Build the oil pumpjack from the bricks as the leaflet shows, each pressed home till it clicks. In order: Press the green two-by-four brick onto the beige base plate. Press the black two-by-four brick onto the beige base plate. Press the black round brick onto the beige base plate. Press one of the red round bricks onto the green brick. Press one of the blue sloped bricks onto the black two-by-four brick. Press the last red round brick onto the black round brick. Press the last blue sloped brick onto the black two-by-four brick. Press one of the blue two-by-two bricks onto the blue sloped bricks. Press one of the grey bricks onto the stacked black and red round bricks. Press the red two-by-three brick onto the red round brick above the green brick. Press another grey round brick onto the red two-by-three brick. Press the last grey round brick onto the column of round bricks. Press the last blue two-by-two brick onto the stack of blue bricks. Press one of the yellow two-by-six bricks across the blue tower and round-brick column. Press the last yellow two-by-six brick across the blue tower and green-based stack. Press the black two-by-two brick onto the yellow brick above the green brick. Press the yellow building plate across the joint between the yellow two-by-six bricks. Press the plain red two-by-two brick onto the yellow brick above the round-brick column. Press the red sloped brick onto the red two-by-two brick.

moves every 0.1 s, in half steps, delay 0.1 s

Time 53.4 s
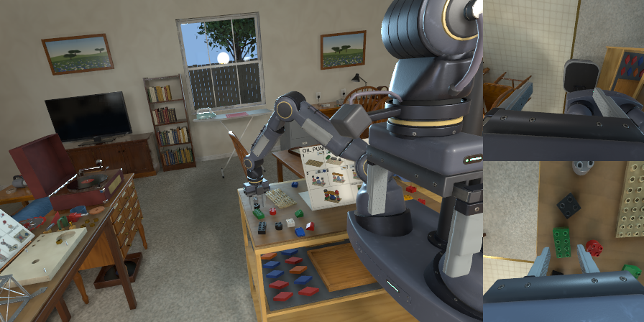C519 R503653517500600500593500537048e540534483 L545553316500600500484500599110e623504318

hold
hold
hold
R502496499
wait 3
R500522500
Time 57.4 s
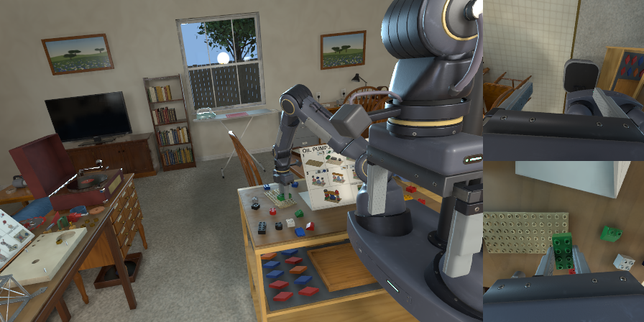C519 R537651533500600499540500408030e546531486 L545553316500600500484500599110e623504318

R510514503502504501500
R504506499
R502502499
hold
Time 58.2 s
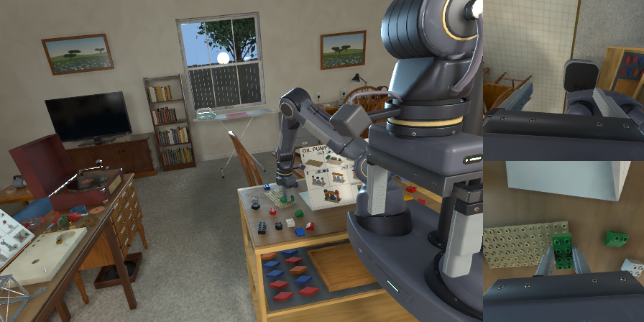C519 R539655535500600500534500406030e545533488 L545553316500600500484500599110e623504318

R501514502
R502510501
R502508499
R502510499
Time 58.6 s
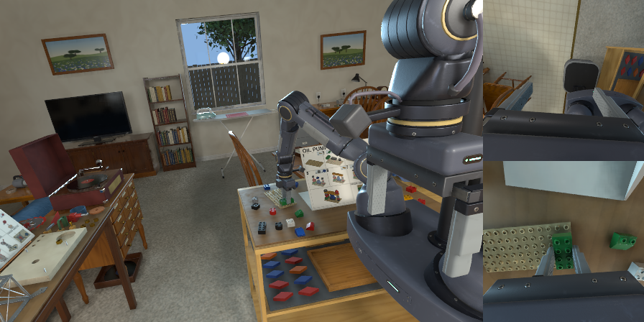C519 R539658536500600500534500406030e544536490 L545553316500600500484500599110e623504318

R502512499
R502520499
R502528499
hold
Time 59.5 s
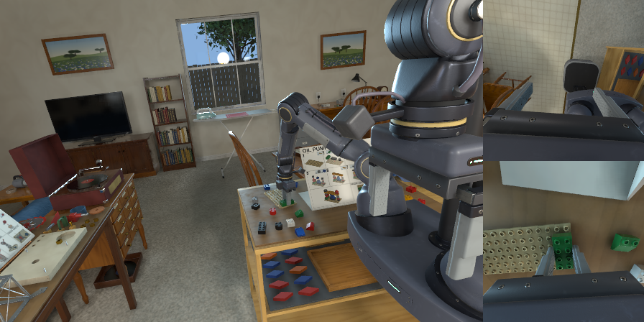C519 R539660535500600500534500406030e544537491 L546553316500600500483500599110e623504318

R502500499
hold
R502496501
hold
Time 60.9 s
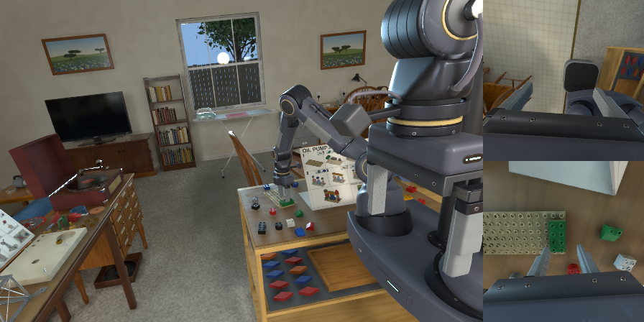C519 R534651530500600500544501410048e545530485 L545553316500600500483500599110e623504318

R451486425500448500500
R453490428500446500500
R451492427500444500500
R451494427498444499500
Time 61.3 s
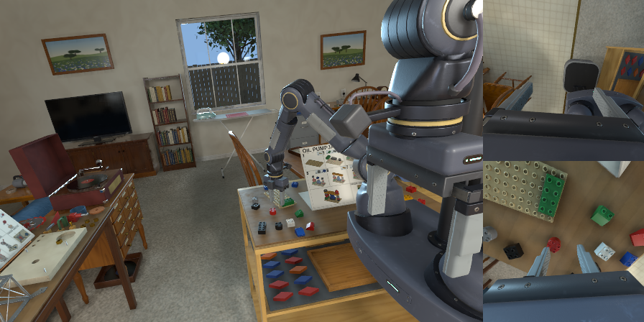C519 R524648514500600501574501433048e545525476 L545553316500600500484500599110e623504318

R451498427498444499500
R452500430500448500500
R453504428500452500500
R456508433500458500500
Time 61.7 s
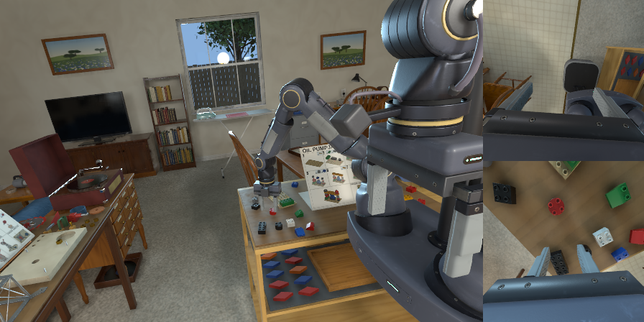C519 R513648499500600500594500467048e544523470 L545553316500600500484500599110e623504318

R461516442500470500500
R470520457500484500500
R484520473
R495516488499498502500
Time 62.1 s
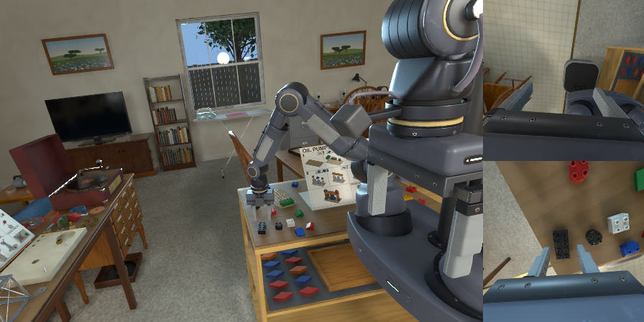C519 R506651488501600500599500485048e539526464 L545553316500600500484500599110e623504318

R499510498
hold
hold
hold
R502516501
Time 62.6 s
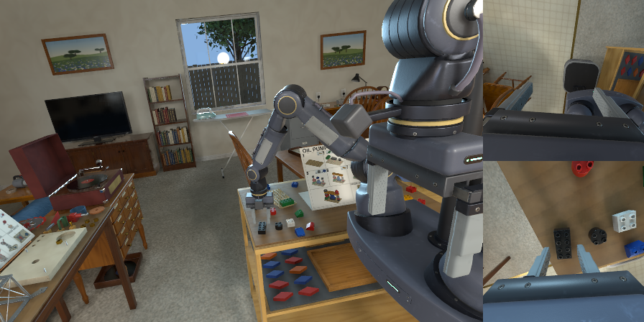C519 R505653487500600500599500486048e537527464 L545553316500600500483500599110e623504318

R501534502
R501538502
R502528501500500500460
R502514501500500500460
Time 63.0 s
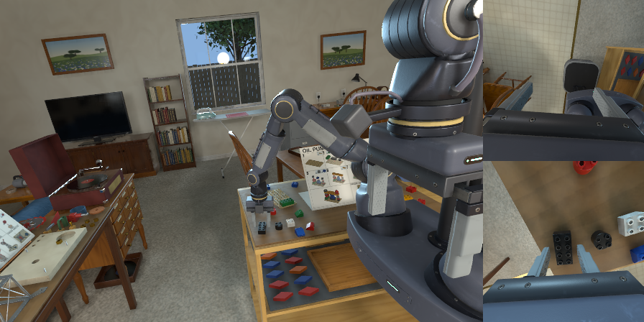C519 R505659488500600500599500486048e534531465 L545553316500600500484500599110e623504318

R502506501500500500460
R502500499500500500460
R502500499
hold
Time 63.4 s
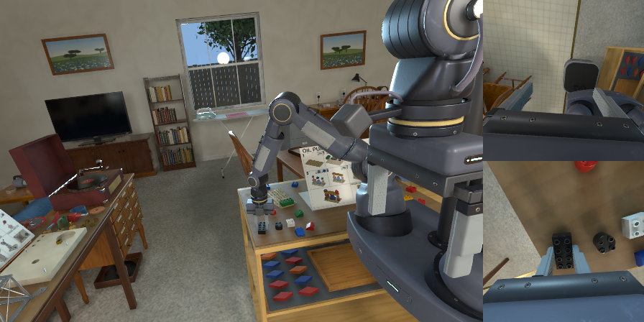C519 R505661488500600500599500486030e533533466 L545553316500600500484500599110e623504318

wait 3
R502486501
R503470503
R508450517500498500500
R516444533500496500500
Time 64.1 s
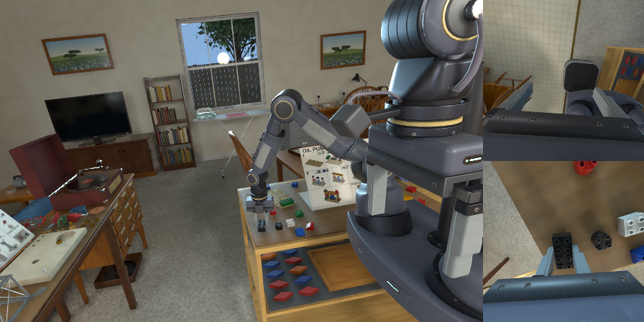C519 R505657488500600500599500486030e535531465 L545553316500600500484500599110e623504318

R526452560500490500500
R535470579500484500500
R538482591500480500500
R540488593500480500500
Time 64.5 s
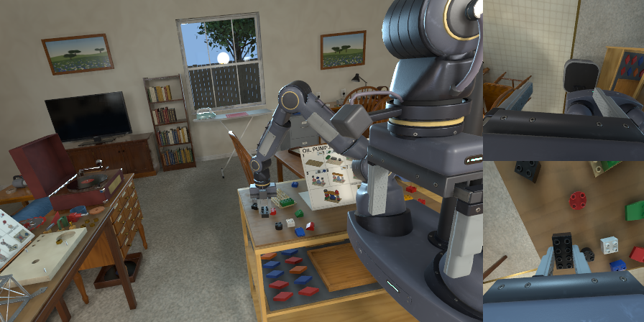C519 R511649502500600500600500495030e542525471 L545553316500600500484500599110e623504318

R540490593500478500500
R538492591500476500500
R537492586500476500500
R538494591502476501500
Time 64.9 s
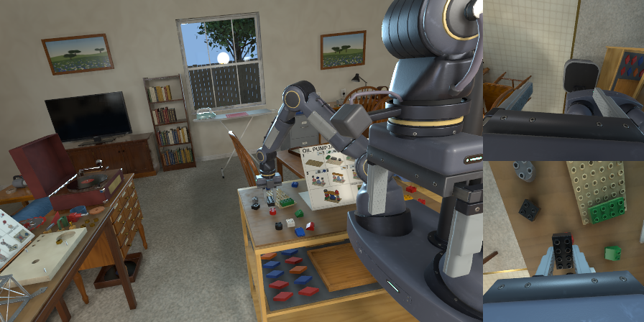C519 R519647521500600500599500512030e548526483 L545553316500600500483500599110e623504318

R538498591502478501500
R538500591500480500500
R539504589500482500500
R535508579502484501500
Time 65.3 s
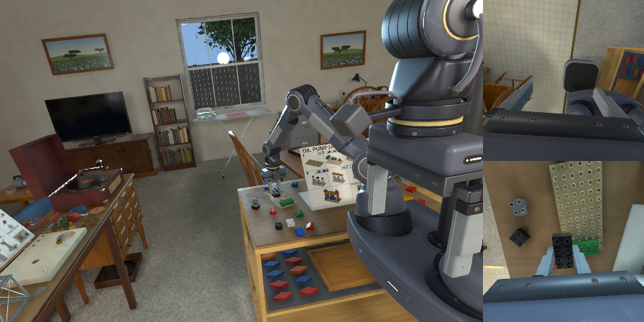C519 R526647541500600500596500527030e553530493 L545553316500600500484500599110e623504318

R529514561502490501500
R523518547
R511518528
R507514512
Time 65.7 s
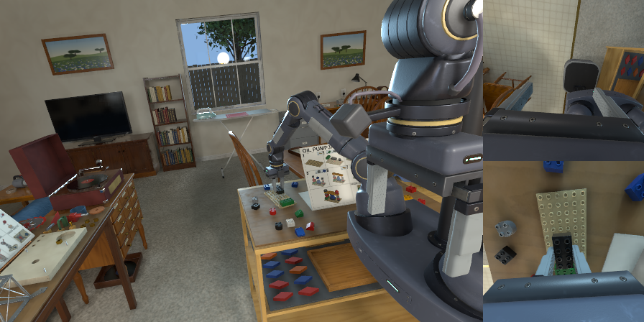C519 R532650554500600500594500533030e555537501 L545553316500600500483500599110e623504318

R504506501
hold
R502498499500498500500
hold
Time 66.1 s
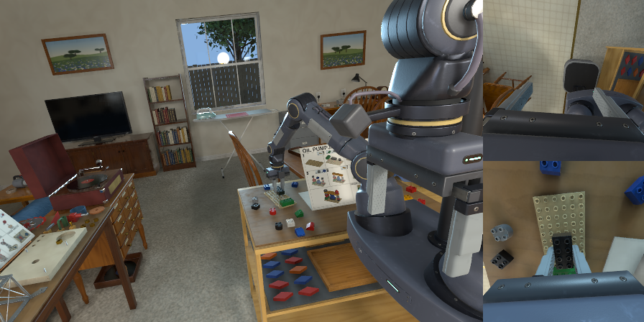C519 R532652554500600500594500533030e555539502 L545553316500600500484500599110e623504318

hold
R500514500
R501530498
R502530499
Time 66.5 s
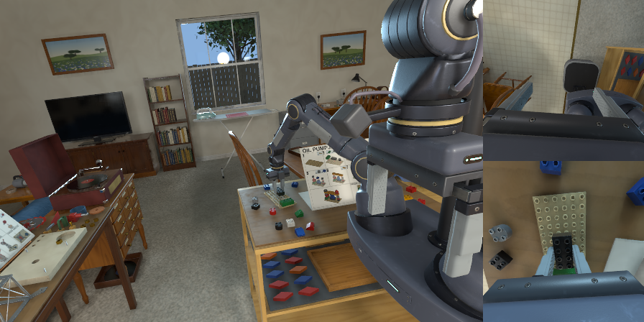C519 R532654554500600500594500534030e554540503 L545553316500600500484500599110e623504318

R502518499
R502510499
R501508498
R501508498
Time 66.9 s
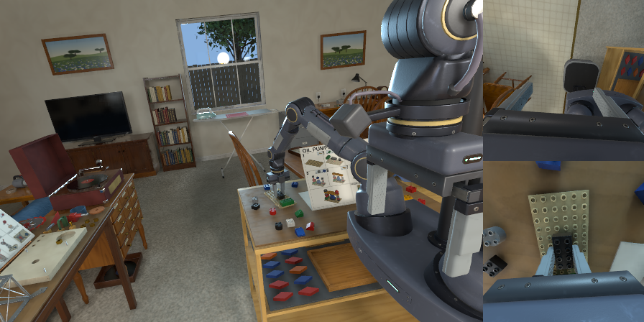C519 R532659554500600500594500534030e553543504 L545553316500600500484500599110e623504318

R502512499
R502520499
R502526499
R502524499
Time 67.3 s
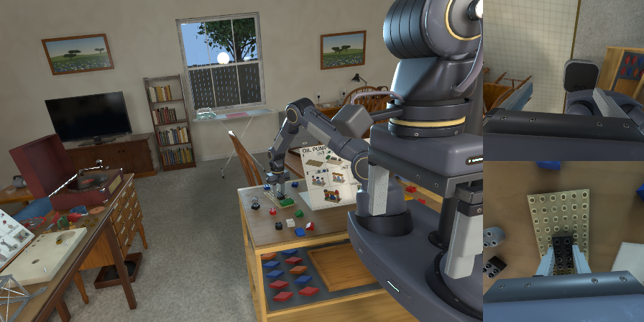C519 R532660554500600500594500534031e553544505 L546553316500600500484500599110e623504318

R502522499
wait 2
R502512499500500500518
R502502499
R502500499
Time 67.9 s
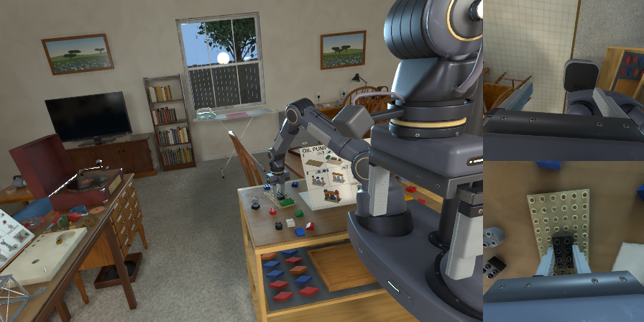C519 R532660554500600501594500534030e553544505 L546553316500600500483500599110e623504318

hold
R502498501
hold
hold
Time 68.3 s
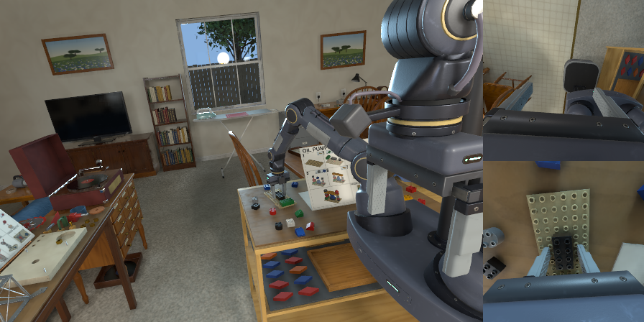C519 R532660554500600500594500534048e553544505 L545553316500600500484500599110e623504318

hold
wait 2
R502484499
R502470494500498500500
R498458475500490500500
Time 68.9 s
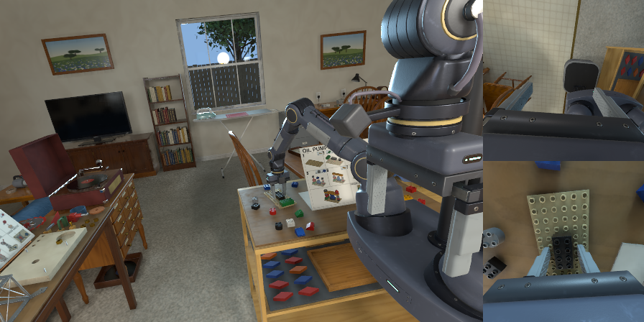C519 R532659555500600500594500534048e553543505 L545553316500600500484500599110e623504318

R495456449500480500500
R492462428500468500500
R491476417500460500500
R489486415500454500500
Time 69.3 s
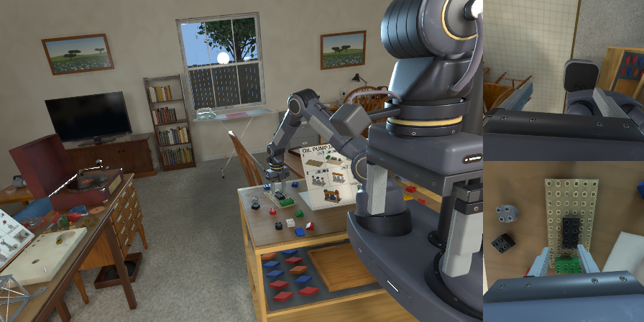C519 R531650545500600500589500547048e555534499 L545553316500600500483500599110e623504318

R489490415500450500500
R491492417498448499500
R491492417498448499500
R490494419500448500500
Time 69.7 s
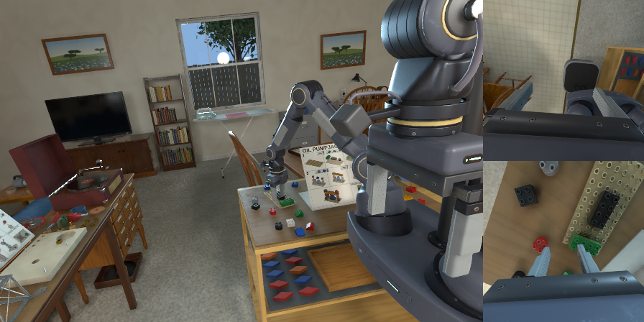C519 R528648527500600500566500575048e558526492 L545553316500600500484500599110e623504318

R491496417500448500500
R491500417500450500500
R489502415500452500500
R491504415498456499500
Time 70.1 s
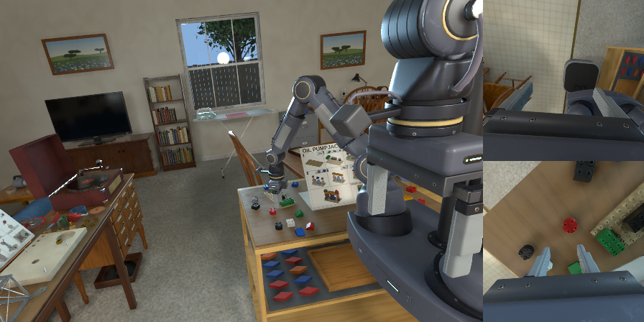C519 R526648510500600500533500594048e558521487 L545553316500600500484500599110e623504318

R492508419498462499500
R492516434500474500500
R495520447500486500500
R498520468500494500500
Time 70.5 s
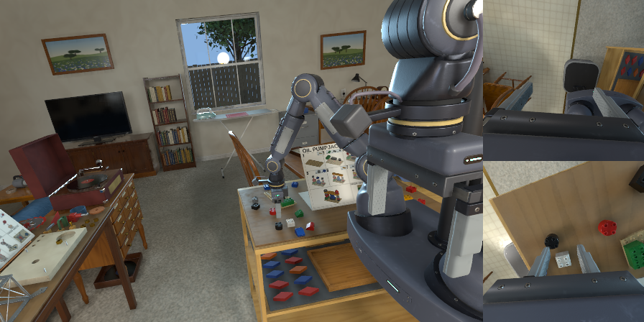C519 R524650493500600500506500600048e555520482 L545553316500600500484500599110e623504318

R501516488
hold
hold
hold
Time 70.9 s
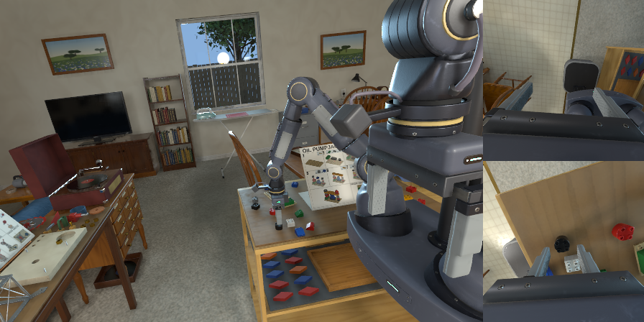C519 R523653489500600500503500600048e551522480 L545553316500600500484500599110e623504318

R499512496500484500500
R497526495500472500500
R499526496500478500500
R501516498
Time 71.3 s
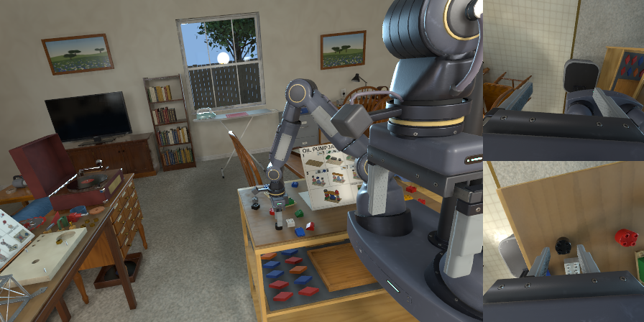C519 R523656488500600500493500600048e549524481 L545553316500600500483500599110e623504318

R502516501
R502518501500500500460
R500514500500500500460
R500506500500500500460
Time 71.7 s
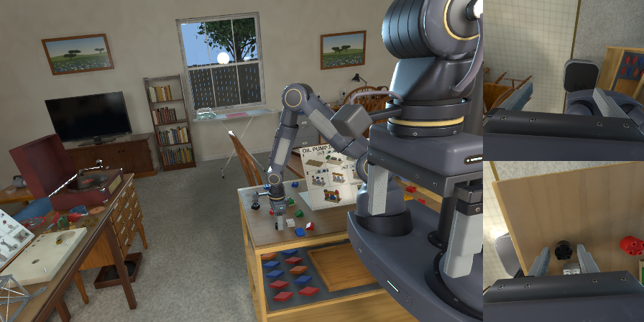C519 R523660488500600500489500599048e547527482 L545553316500600500483500599110e623504318

R502502499
hold
R502498499500500500463
R502498501
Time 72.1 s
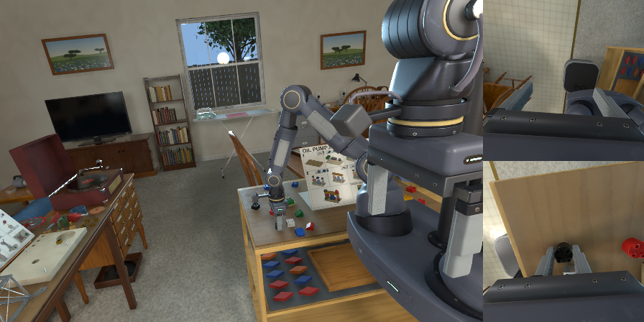C519 R522661488500600500489500599031e546528482 L545553316500600500484500599110e623504318

hold
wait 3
R502486499
R501470502
R502452517
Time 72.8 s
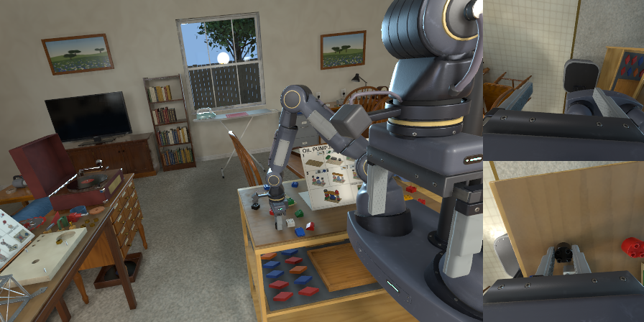C519 R522660488500600500489500599030e546527482 L545553316500600500484500599110e623504318

R503444538500498500500
R503454567500496500500
R504472588500494500500
R505484600500492500500
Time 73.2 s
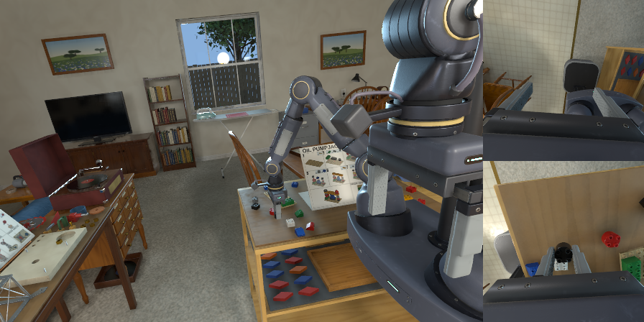C519 R523651496500600500487500599030e555522484 L545553316500600500484500599110e623504318

R507488601500490500500
R506490603500490500500
R504490602502490501500
R505492599502490501500
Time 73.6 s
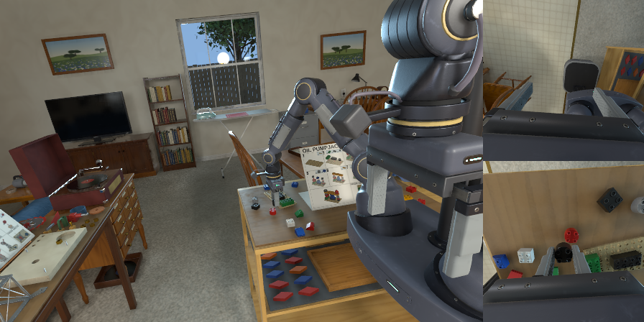C519 R523648518501600500481501598030e561525493 L545553316500600500483500599110e623504318

R505494599502490501500
R505496599499490502500
R506496603499490502500
R505500600500492500500
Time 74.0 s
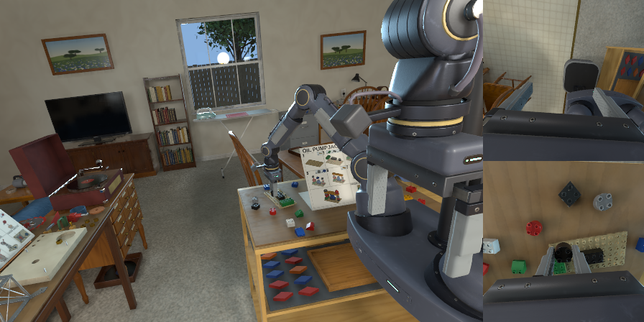C519 R524647539500600500473500596030e563531502 L545553316500600500483500599110e623504318

R505502600502492501500
R504504594502492501500
R506508588502494501500
R505514569
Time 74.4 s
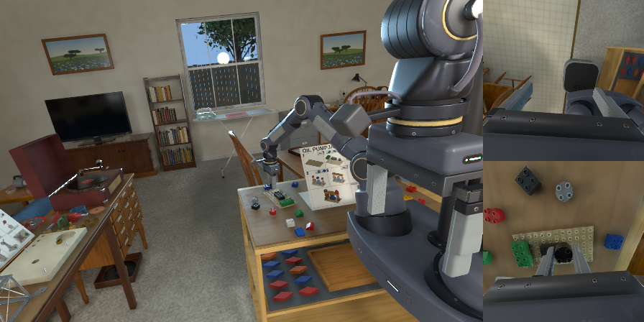C519 R525647561500600500467500595030e563543510 L545553316500600500484500599110e623504318

R505518553
R503516530
R502512515
R501506504
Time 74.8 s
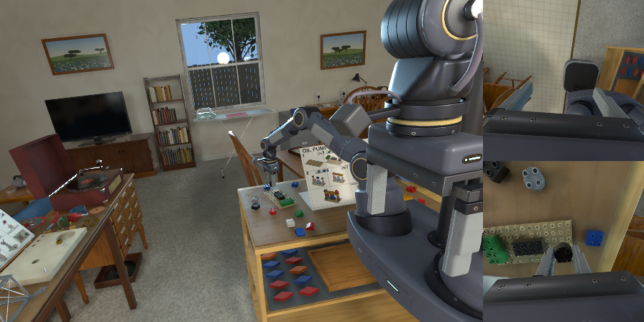C519 R525651572500600500466500594030e562553516 L545553317500600500484500599110e623504318

hold
hold
hold
R501514498
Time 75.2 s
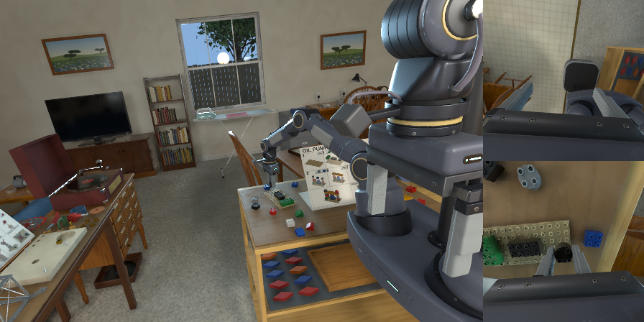C519 R525652573500600500466500594030e562555516 L545553316500600500483500599110e623504318

R501530496
R501528498
R502516499
R502510499
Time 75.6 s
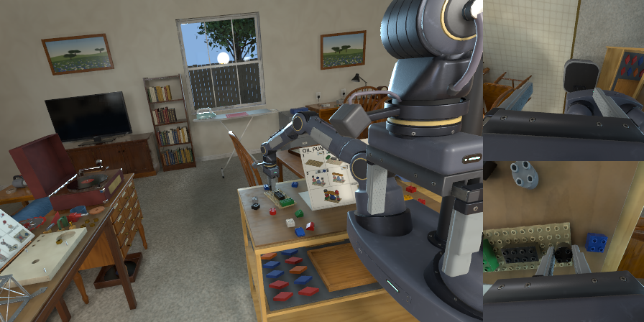C519 R525657573500600500466500594030e561558517 L545553317500600500484500599110e623504318

R502508499
R502508499
R502510499
R502516499
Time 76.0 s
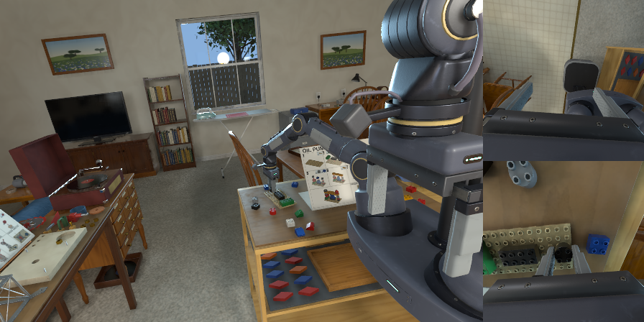C519 R525659573500600500466500594030e561559517 L545553316500600500483500599110e623504318

R502520499500498500500
R502518499
hold
hold
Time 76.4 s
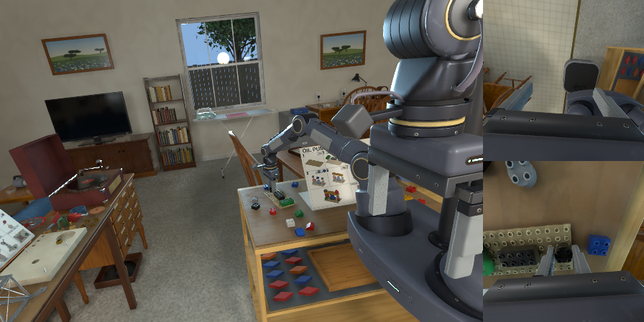C519 R525660573500600500466500594030e561560517 L546553316500600500484500599110e623504318

R502508499500500500518
R502502499
R502500499
hold
R501496498
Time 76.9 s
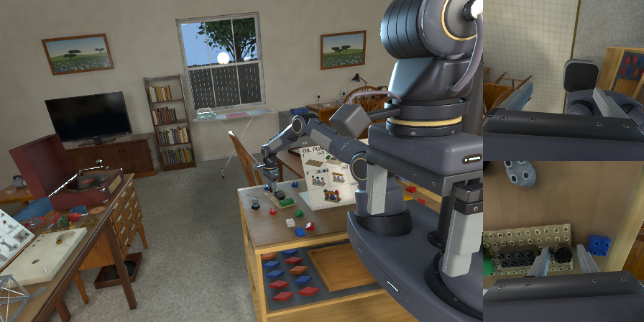C519 R525660573500600500466500594048e561560517 L545553317500600500484500599110e623504318

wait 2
R502496499
R502494499
R502484499
R502472494
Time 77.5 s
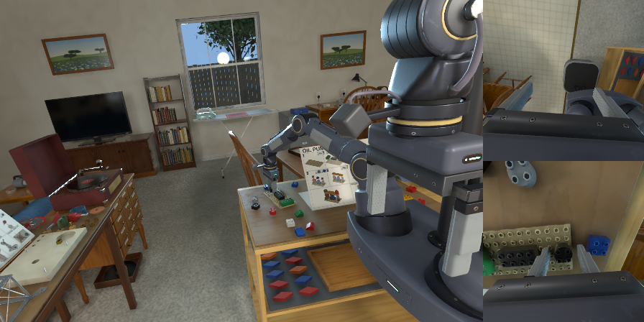C519 R525660573500600500466500594048e561560517 L545552317500600500484500599110e623504318

R498456475
R496448451500502500500
R494456426500504500500
R495472408500506500500
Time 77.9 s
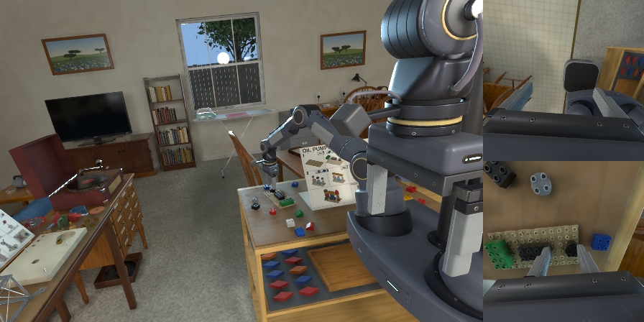C519 R524651566500600500467500594048e562550514 L545553316500600500483500599110e623504318

R492482395500506500500
R493488393500506500500
R490492394498506499500
R492496395498506499500
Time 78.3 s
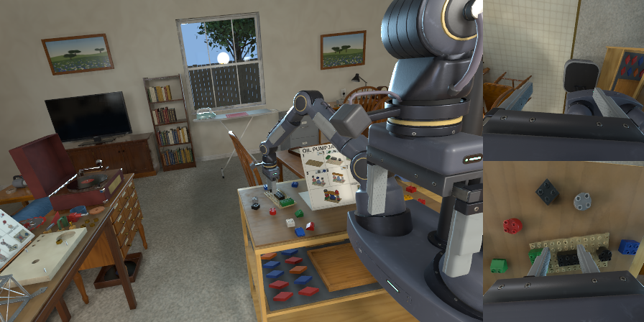C519 R522648545500600501471499596048e561536505 L545553316500600500483500599110e623504318

R493502401498506499500
R493508407499506502500
R496516427
R497522448
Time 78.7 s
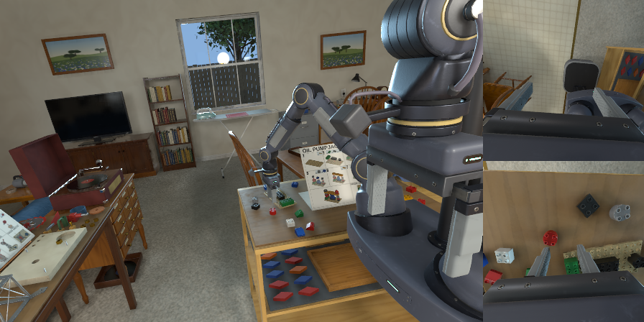C519 R520649524499600501475499597048e560529497 L545553316500600500484500599110e623504318

R499520471
R501516488
hold
hold
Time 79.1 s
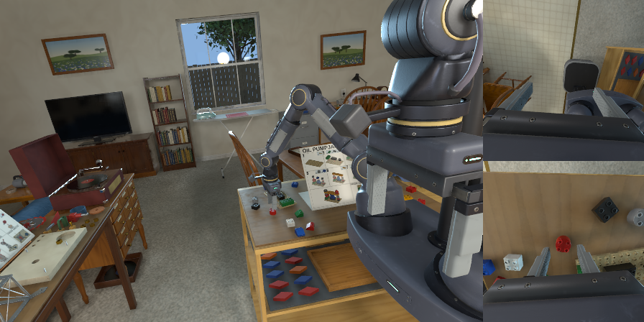C519 R520653519500600500475500597048e557529495 L545553316500600500484500599110e623504318

hold
R501518498500502500500
R501536498
R502536501
